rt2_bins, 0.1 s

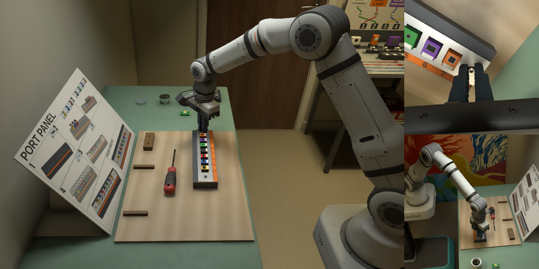R 464 -438 57, 0 1 -100, 58 -81 -1, 7. Base. Camera 529 409 674, -6 -80 -60, -100 5 3

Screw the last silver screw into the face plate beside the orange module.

0 128 128 128 128 128 114 254 128 128 128
